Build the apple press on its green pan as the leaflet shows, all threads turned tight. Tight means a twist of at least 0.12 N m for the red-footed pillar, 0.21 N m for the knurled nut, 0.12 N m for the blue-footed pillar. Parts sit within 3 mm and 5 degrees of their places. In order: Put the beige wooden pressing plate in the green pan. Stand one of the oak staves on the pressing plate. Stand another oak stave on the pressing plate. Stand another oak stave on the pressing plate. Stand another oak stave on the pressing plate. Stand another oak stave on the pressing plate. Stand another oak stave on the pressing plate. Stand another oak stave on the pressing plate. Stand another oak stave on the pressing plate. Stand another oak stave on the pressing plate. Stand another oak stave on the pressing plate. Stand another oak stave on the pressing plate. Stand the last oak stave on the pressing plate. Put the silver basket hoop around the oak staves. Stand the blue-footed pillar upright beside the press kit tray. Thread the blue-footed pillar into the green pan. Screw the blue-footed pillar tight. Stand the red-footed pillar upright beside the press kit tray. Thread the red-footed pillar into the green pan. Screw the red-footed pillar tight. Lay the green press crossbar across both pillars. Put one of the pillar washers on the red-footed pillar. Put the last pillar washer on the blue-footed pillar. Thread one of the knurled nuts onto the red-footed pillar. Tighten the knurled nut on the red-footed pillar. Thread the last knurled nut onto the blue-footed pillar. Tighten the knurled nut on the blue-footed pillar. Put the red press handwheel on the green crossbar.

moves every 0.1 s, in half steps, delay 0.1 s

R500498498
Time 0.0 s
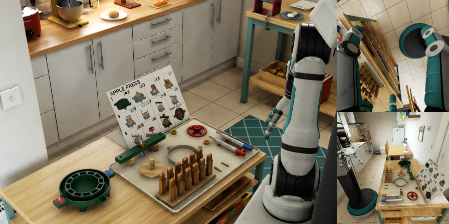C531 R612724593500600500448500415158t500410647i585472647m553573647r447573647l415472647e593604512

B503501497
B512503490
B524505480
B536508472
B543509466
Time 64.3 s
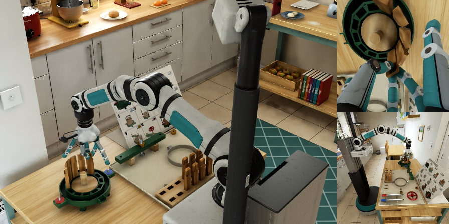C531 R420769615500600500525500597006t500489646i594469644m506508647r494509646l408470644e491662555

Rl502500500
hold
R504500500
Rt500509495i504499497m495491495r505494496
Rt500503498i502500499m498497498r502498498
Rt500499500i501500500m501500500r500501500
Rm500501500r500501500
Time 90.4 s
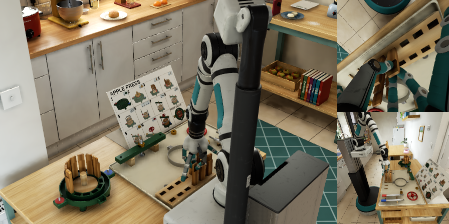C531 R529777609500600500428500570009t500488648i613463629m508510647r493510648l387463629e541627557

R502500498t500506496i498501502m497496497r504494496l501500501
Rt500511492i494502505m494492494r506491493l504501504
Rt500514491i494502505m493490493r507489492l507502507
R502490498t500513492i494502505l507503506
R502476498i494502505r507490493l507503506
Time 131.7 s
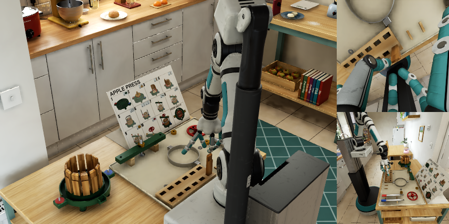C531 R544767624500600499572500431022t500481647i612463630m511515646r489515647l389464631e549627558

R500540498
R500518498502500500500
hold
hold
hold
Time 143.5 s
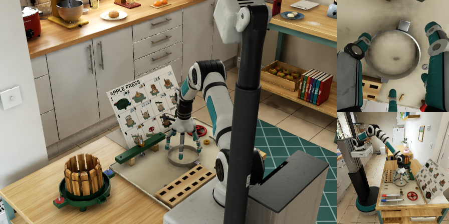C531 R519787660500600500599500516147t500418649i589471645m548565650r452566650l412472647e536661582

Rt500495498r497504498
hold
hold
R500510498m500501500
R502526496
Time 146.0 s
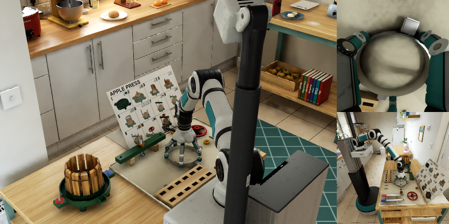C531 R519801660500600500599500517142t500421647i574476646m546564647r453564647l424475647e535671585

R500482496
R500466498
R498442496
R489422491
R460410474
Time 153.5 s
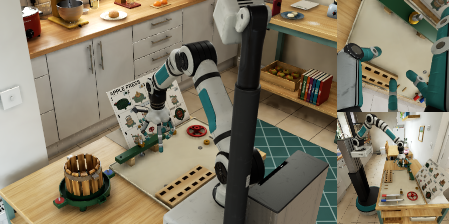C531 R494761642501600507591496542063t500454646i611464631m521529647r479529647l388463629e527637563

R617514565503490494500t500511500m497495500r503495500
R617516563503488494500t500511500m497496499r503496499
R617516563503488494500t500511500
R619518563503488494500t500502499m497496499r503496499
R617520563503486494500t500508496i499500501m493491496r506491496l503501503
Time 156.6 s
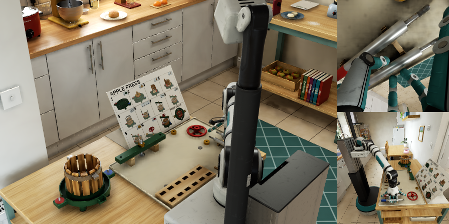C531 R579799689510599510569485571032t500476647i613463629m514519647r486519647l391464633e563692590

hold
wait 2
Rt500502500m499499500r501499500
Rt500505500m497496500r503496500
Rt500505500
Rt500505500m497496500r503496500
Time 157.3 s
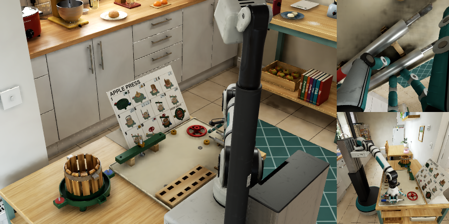C531 R579800689510599511569485571029t500478647i613463629m513518647r487518647l391464633e563694590

Rt500505500m497496500r503496500
Rt500501500m497496500r503496500
Rt500505498m497496498r502497498
Rt500514492i498501502m493490493r506491493l499500499
Rt500522486i495502505m490485488r510485489l502501501
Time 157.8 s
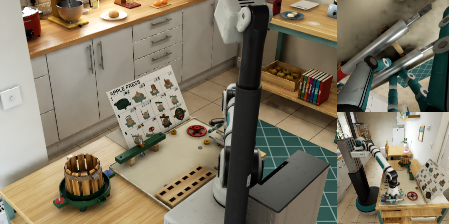C531 R579800689510599511569485571020t500481648i613463629m510514648r490514647l391464633e563694590

Rt500524484i493502506m489483487r511483488l504501503
R500494496i493502506l504501503
R500480498i494502505m492483489r508483489l503501502
R498462498502500500500i494502505
R490444497508502503500
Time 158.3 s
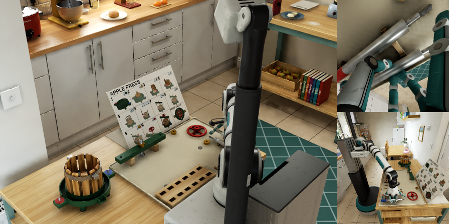C531 R579799689510599510569485571016t500484646i605466636m508513645r492513645l400467640e563693590

R481434492516504503500l498499499
R467436491524508506500
R455444488531510511500
R447454487537512513500i499500501m493482489r507483489l499500499
R443458489541512516500
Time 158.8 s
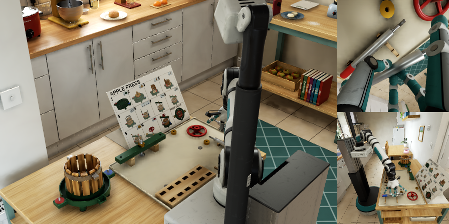C531 R572784688506596527574477563016t500484646i601467639m508513645r492513645l401467640e561668586

R439464488543514514500m494482489r506482489l501501501
R443468487541514512500l503501502
R449476489535512511500
R457480492531508513500i501500499m495482489l501500500
R457484492529506513500l500500499
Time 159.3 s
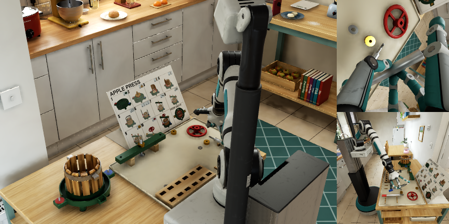C531 R556775687501580560584467543016t500483646i598468641m508513645r492513645l403469642e555651579

R451484491533506517500l501500500
R443484489538508522500m496481490r505482490l504501502
R435484488542508524500l506502503
R435488488544506528500
R433492488545502532500
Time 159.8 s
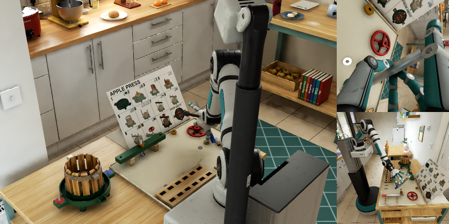C531 R542771686494556582592471526016t500483646i595469643m508513646r492513645l407470643e549650578

R431494490547500534500
R428502491547498536500
R428512491545496538500
R447522491535494531500
R470530493520496518500m497481489r504482490l501501501
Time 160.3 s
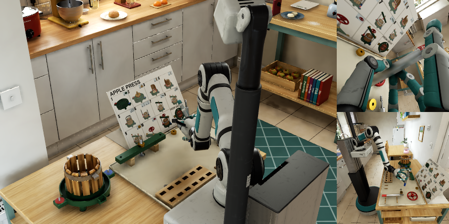C531 R522770684483515597598494518016t500483646i595469643m508513646r492513645l410471645e540667585

R490522497509498507500
hold
hold
hold
Rm498481490r503482490
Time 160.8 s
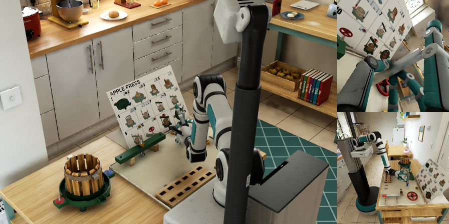C531 R518775684480504598598500520016t500483646i595469643m508513645r492513645l411471645e538677587

R500498498
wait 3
R502504500502500500500
R502512502t500524484m499481490r502482491
R502512500502500502500
R500508498
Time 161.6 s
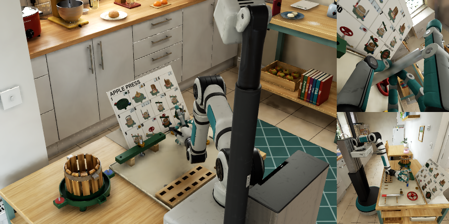C531 R519776684480503598598500520016t500483646i595469643m508512645r492513645l411471645e538679588

R500504498
R500502498
hold
hold
Rt500516490i504499497m498486493r503487494
Rt499500500i501500499m510502503r490503503l501500500
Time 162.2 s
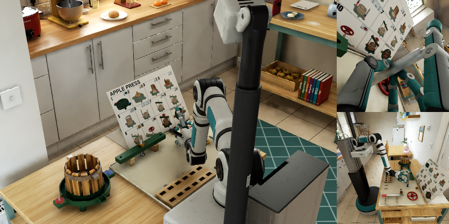C531 R518778684480502598598501520016t500483646i595469643m509512646r492512645l411471645e538681588

Rt500466507i497501501m525529508r475529508l503500500
Rt500436503i494502502m539552504r460552504l503501501
Ri498501500m533551498r467551498
Rt500466495i501500498m520533494r479533494
Rt500484495i504499497m510517494r489517494
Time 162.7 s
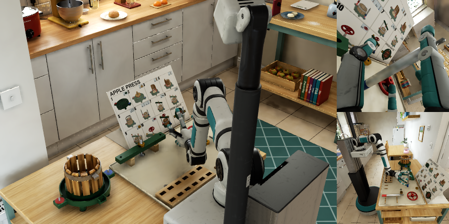C531 R519778684480503598598501520127t500427652i585472648m543556653r458556652l414472646e538681588

Rt500489496i504498497
hold
hold
R504498482t500504500i500500498m500499500r501499500l502500500
R507494463t500508500i497501498m497496500r503496500l506501500
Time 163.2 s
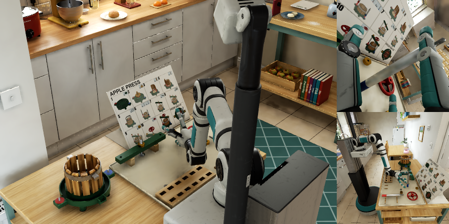C531 R519778684480503598598501520158t500408646i584472649m552572647r447573647l414472646e538681588

R513476443498500498500t500510500i493503498m495493500r505493500l508502500
R514454431494500497500t500510500i492503498m494492500r506492500l509503500
R514438433482500494500t500509500i493503499m494492500r506492500l509503500
R511430443473500491500t500507500i492502499m494492500r506492500l510503500
R507430463465500491500t500505500i491503500m494492500r506492500l510504500
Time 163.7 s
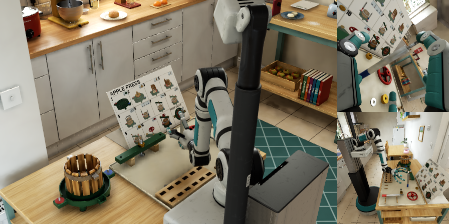C531 R521771670480510598598500520139t500423647i574476647m545562647r454563647l426476647e538666584

R502440480461500490500t500505500i490503500m494492500r507491500l511504500
R501450494461500488500t500506500i490503500m494492500r507491500l511504500
R500458500463500489500t500507500i490503500m494491500r507491500l511503500
R497462506463500491500t500508500i490503500m494491500r506491500l511503500
R497464510465500493500t500508500i489504500m494491500r506491500l511503500
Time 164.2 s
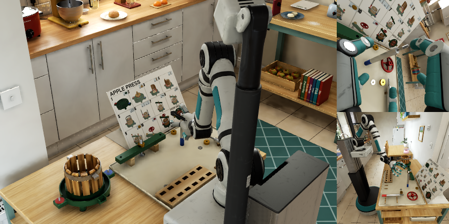C531 R522757665483543589598497521111t500433647i560480647m536550647r464550647l442481647e541637568

R497466514465498493500t500508500i489504500m493491500r507491500l511504500
R499470516465498491500t500508500i489504500m493491500r507491500l511504500
R498474520465498491500t500509500i489503500m493491500r507491500l511504500
R496476520463498491500t500510500i489503500m493491500r507490500l511504500
R496476522463498491500t500510500i489504500m493490500r507490500l511504500
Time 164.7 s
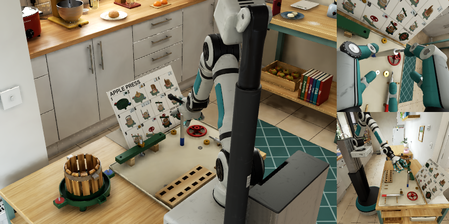C531 R521750669486570570597496523080t500446647i544486647m526537647r474536647l458487647e543629560

R494476522465498493500t500511500i489504500m493490500r507490500l511503500
R494480524465498493500t500511500i489504500m493490500r507491500l511503500
R496482526463498491500t500511499i489503499m496494499r504495499l506502499
R495486528463498491500t500511499i494502499m496495499r504495499l506502499
R493488528465498493500t500511500i496501500
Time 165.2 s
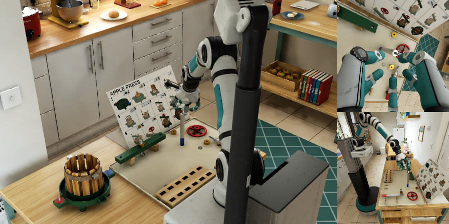C531 R520745675492590542596496526046t500463647i527491647m517523647r484523647l474491647e542633565

R494490526469498493500t500505501i499500500m499499500r500499500l501500500
R496492526470498493500t500505498i489504496m493491496r506491496l510503496
R496496524472498495500t500501500i499501500m499499500r500499500l501500500
R496500520476498496500t500501500i499500500m500499500r500499500
R496504518480498496500t500508497i491503496m495493496r505493496l508503496
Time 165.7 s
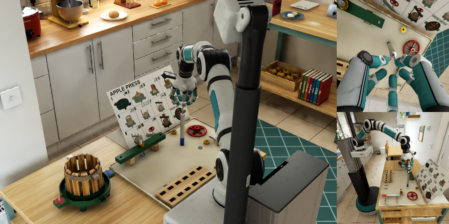C531 R518744682497599513596499529028t500474646i519494645m512516645r488516645l481494645e539651578

R497510514482500496500t500501500i502499501m502502501r499502501l498500501
R497520508488500497500t500500501i501500501m501501501r500501501l499500501
R498524502i507498503m504505503r496505503l494498503
R500514498500500500500
hold
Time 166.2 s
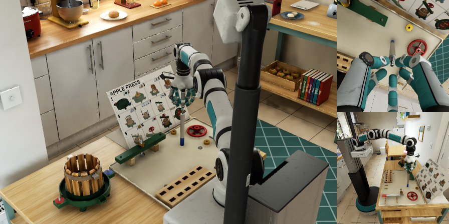C531 R518748686500600500596500530029t500476646i520494646m513517646r487517646l479493646e537671586

hold
Rr500501500
hold
hold
R500496496
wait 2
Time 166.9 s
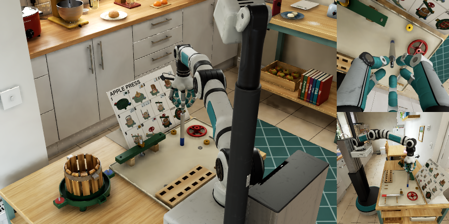C531 R518749685500600500596500529032t500476647i523493647m514519647r486519647l477493647e537671586

hold
R501512494
R501532494
R503556494
R503570494
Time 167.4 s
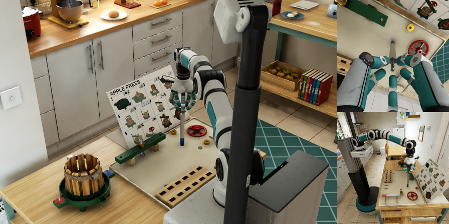C531 R518753685500600500596500529032t500476647i523493647m514519647r486519647l477493647e537672586

R503560494
R500536496
R500514496
hold
R500498498
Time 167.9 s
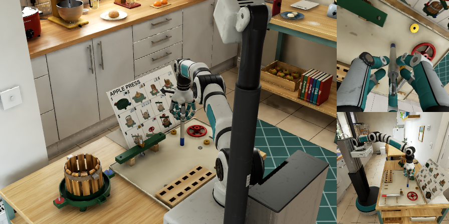C531 R518765685500600500596500529032t500476647i523493647m514519647r486519647l477493647e537677587

hold
R500498496
hold
hold
Rt500502500i498501500m499498500r501499500l502500500
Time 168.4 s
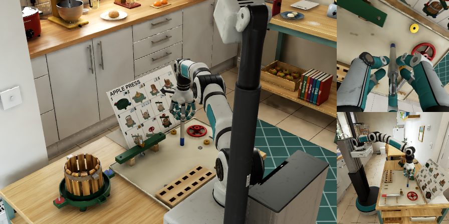C531 R518765685500600500596500529032t500476647i523493647m514519647r486519647l477493647e537677587

Rt500505500i495502500m497496500r503496500l505502500
Rt500505500i494502500
Rt500505500i494502500m496496500r503496500l505502500
Rt500505500i494502500m496496500r503496500l505502500
Rt500505500i494502500m497495500r503496500l505501500
Rt500505500i498500499m497495500r503496500
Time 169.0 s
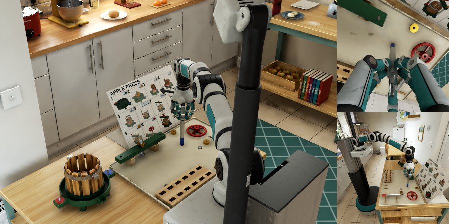C531 R518765685500600500596500529020t500483647i516495647m510514647r489515647l483495647e537677587

Rt500504498i492502496m496494496r503495497l507502496
Rt500512492i481506488m489485488r510486489l518506488
Rt500519487i472509480m484477480r516478481l527509481
R500494498t500521486i470509477m483476478r517477479l529509478
R498482496500498500500t500520487i471509478r517477480l528509479
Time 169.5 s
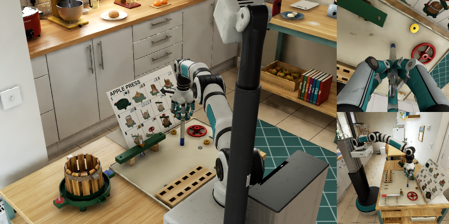C531 R518765685500600500596500529014t500485646i514496647m508512647r491512646l485495647e537677587

R495466491500494500500
R478452478500478500500
R456446460500458500500
R429444441500432500500
R412448426500414500500
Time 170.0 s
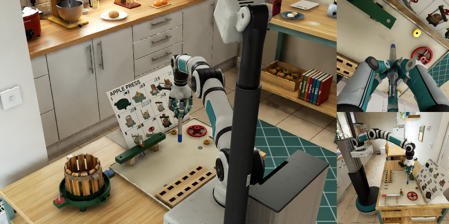C531 R513757681500600500589500545014t500485646i514496647m508512646r491512646l486495646e535667584

R403456419500404500500
R401462417500400500500
R399470414498396500500
R399474414498396500500
R399478414498396500500
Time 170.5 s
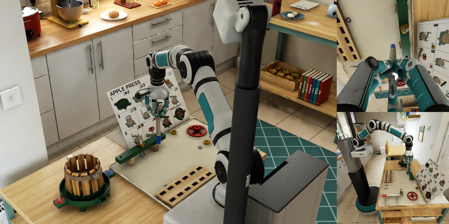C531 R487746660500600500521499598014t500485646i514496647m508512646r491512646l486495646e524648571

R399480416500394502500
R399486416500394502500
R399490414498394500500
R397494414498394500500
R399500418500394500500
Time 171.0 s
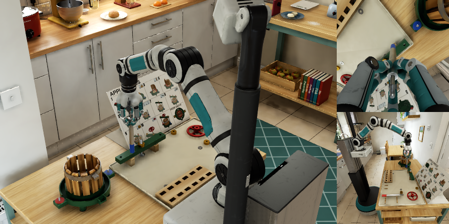C531 R459743637500600500430500571014t500485646i514496647m508512646r491512646l486495646e513641560

R412510426500406500500
R429520437498422502500
R457526464498452502500
R485526487500480502500
R500516498
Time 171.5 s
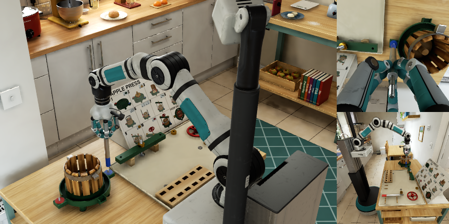C531 R437747620500600500400500502014t500485646i514496647m508512646r491512646l486495646e503643553

hold
hold
hold
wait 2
R504498500
R506498503
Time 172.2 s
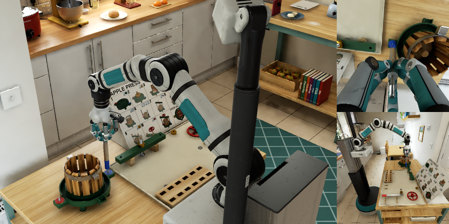C531 R437749620500600500400500500014t500485646i514496647m508512646r491512646l486495646e503644554

hold
hold
hold
R504500498
R504504498
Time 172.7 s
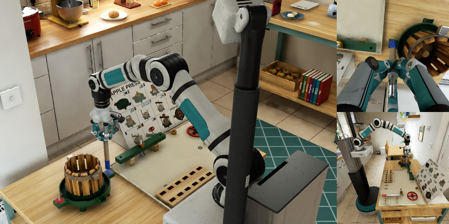C531 R437749620500600500400500500014t500485646i514496647m508512646r491512646l486495646e503644554

R504508498
R504510498
R504512500
R504512500
R502508500
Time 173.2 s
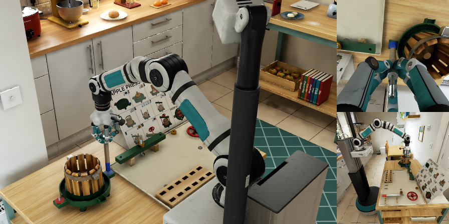C531 R438753620500600500400500500014t500485646i514496647m508512646r491512646l486495646e503645554

R502502498
hold
hold
R504496500500516500500t500518488i473507481m485478482r515480483l526508482
R502496500500538500500t500515491i477506485m487481486r513483487l522506486
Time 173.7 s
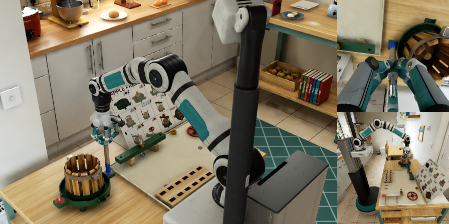C531 R437754620500600500400500502014t500485646i514496647m508512646r491512646l486496646e502646555

R502496500500566500500t500513492i479505487m488484488r511485489l520505488
R504496500500590500500t500511493i482505489m490486490r509487491l517505490
R504498500500602500500t500510494i483504490m490487491r508488492l516504491
R504498500500604500500i484504491m491488492r508489493l515504492
R504498500500604500500t500510495i485504491r507490493l514504492
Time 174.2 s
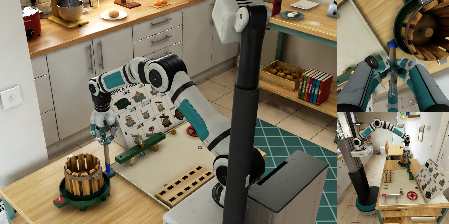C531 R437754620500600500427500569015t500485646i514495647m509512647r491512646l485495647e502646555

R504498500500604500500m492489492
R504498500500606500500t500509495
R504498500500606500500i486504492r506490494l513504493
R504498500500604500500m492490493r506491494
R504498498500604500500
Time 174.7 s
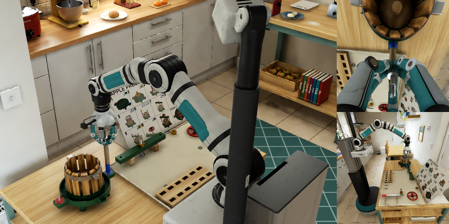C531 R437754620500600500516500599015t500484646i514495647m509512647r491513646l485495647e502646555

R504498498500604500500
R504498500502604500500
R504498500502604500500
R504498498500606500500
R504498498500606502500
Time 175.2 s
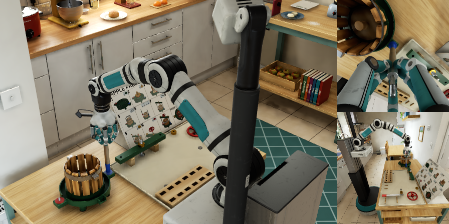C531 R437754620500600500591499542015t500484646i514495647m509512647r491513646l485495647e502646555

R504498500500604500500
R504498500500604500500
R502498498500604500500
R502498498502578500500
R502498500500536500500
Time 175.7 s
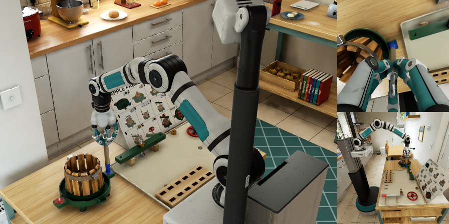C531 R437754620500600500587500450015t500485646i514495647m509512647r491513646l485495647e502646555

R504498500500508500500
hold
Rt500508496i487504493m492491494r506491495l513503493
R502498498500498500500t500504498i494502497m496495497r503496498l506501497
R502498498500496500500t500499500i499500500m500499500r501500500l500501500
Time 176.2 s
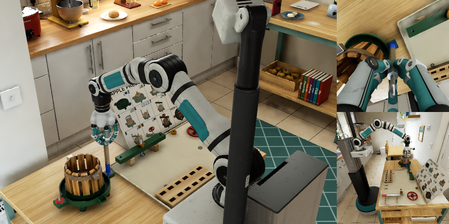C531 R437754620500600500582500443015t500484646i514495647m509512647r491513646l485495647e502646555

R502498500500490500500i501500500m501500500r500501500l499500500
R504500500500484500500m500501500r500501500
R504500500500458500500t500500499i501500499m500501499r499501499l499500499
R502498498500424500500t500498499i501499499m501501499r499501499
R502498498500404500500t500496499i503498499m503503499r498503499l497499499
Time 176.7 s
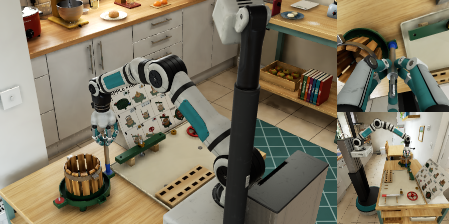C531 R437754620501600500594500465019t500482646i516495647m509514647r490514646l483494647e502646555

R504498500500398502500t500497500i503498500m502502500l497499500
R504498500500396502500t500499500i502499500r499501500
R504498500500396500500t500500501i502499501m501501501
R502498498500396500500i501500500m501501500r500500501
R502498498500396500500
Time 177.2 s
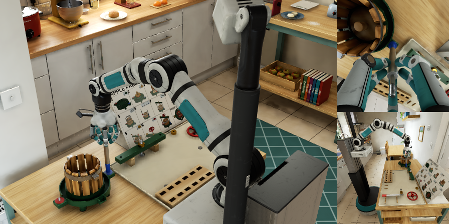C531 R438754620500600500582500557025t500479646i519493647m512516647r488516646l480494647e502646555

R502498500500396500500
R502498500500396500500
R504498500500396500500
R504498500500396500500
R504498498500396500500
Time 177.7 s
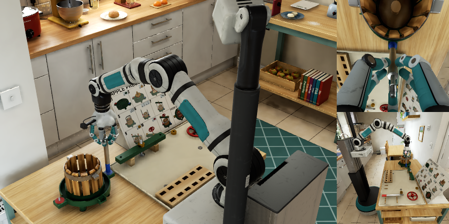C531 R437754620500600500499500600026t500479647i520494647m512517646r488517647l480494647e502646555

R502498498500398500500
R502498500500398500500
R502498500500396500500
R504498500500396500500
R504498498500396500500
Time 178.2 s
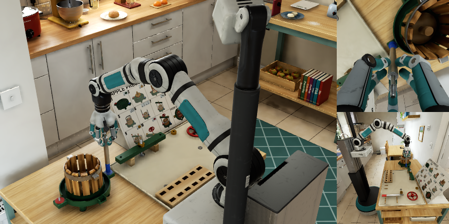C531 R437754620500600500417500556026t500479647i520494647m512517646r488517647l480494647e502646555

R504498498500396500500
R502498500500396500500
R502498500500396500500
R502498500500396500500
R502496498500396500500
